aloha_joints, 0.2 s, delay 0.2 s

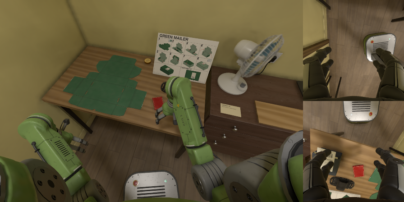R joints -14 -39 83 71 116 154 39, 397 -117 163, -1 2 -100, 0 100 2, 111, tips 18 -63 147, 18 64 147, -18 64 147, -18 -64 147. L joints 40 -38 61 90 119 149 159, 303 382 107, 0 0 -100, -18 -98 0, 110, tips 18 63 147, 18 -63 147, -18 -63 147, -18 63 147. Torso joints 740. Base. Camera 101 -4 794, 55 -3 -84, -6 -100 0
[0.691, -0.666, 1.063, 1.575, 2.077, 2.597, 2.774, 0.87, 0.018, 0.063, 0.147, 0.018, -0.063, 0.147, -0.018, -0.063, 0.147, -0.018, 0.063, 0.147, -0.236, -0.689, 1.455, 1.236, 2.028, 2.682, 0.682, 0.88, 0.018, -0.063, 0.147, 0.018, 0.064, 0.147, -0.018, 0.064, 0.147, -0.018, -0.064, 0.147, 0.740, 0.000, 0.000, 0.000]

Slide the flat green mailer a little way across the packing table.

[0.592, -0.693, 1.114, 1.540, 2.100, 2.588, 2.577, 0.68, 0.018, 0.054, 0.147, 0.018, -0.046, 0.147, -0.018, -0.046, 0.147, -0.018, 0.046, 0.147, -0.319, -0.276, 1.181, 1.022, 2.245, 2.461, 0.954, 0.68, 0.018, -0.053, 0.147, 0.018, 0.045, 0.147, -0.018, 0.045, 0.147, -0.018, -0.045, 0.147, 0.738, 0.000, 0.000, 0.000]
